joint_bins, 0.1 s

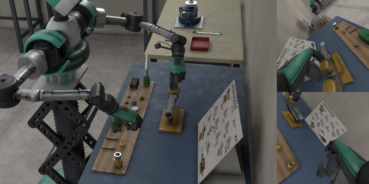R joints 94 101 -93 114 98 -53 -15, 412 -409 1044, 0 -1 -100, 90 43 0, 27, tips 16 17 107, 16 76 107, 6 44 74, -10 40 66, -21 39 60. L joints 74 36 -74 79 104 -64 -50, 526 64 984, 0 -4 -100, -10 99 -4, 33, tips 17 -23 124, 24 -72 125, 5 -71 125, -10 -41 57, -22 -42 52. Torso joints 328. Base. Camera 731 -1568 1969, -19 83 -53, 98 21 -3

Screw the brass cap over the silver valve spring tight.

128 128 128 128 128 128 128 73 128 128 128 128 128 128 128 128 128 128 128 128 128 128 128 132 119 125 112 137 114 102 48 127 127 128 128 128 128 128 128 128 127 127 128 128 128 128 128 128 128 128
